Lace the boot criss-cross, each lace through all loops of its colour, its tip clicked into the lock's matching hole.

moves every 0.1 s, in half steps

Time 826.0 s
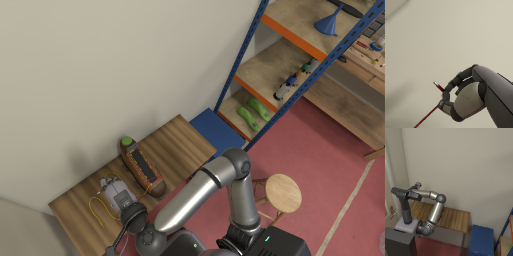C557 R463655287456577545453437562000t515532590i516545592m506537554r492535549e550634304

R495680495443550464500e419538485
R507680496442570470500e425518463
R521674499440586476500e432502444
R530664504443600483500e436504446
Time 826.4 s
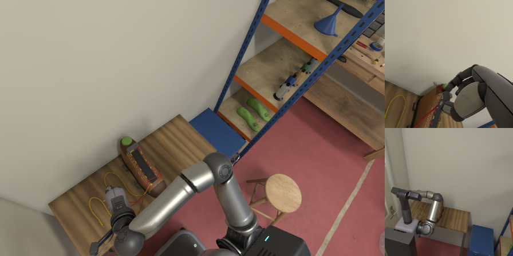C557 R464683286482595527467468589000t515532590i516545592m506537554r492535549e538638300

R533646509445608487500e444512454
R534630513450614493500e449530476
R532606519455616498500e457544497
R531586525460620502500
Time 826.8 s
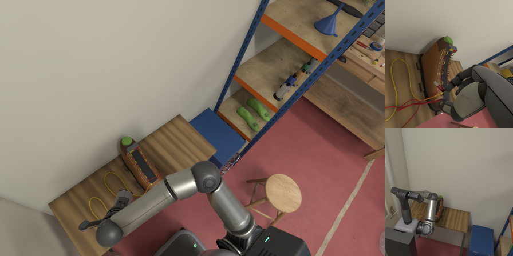C557 R469705287497600505522496597000t515532590i516545592m506537554r492535549e530641295

R529564531465622505500
R526548536471622507500
R525538538473624507500
R525532540477624508500
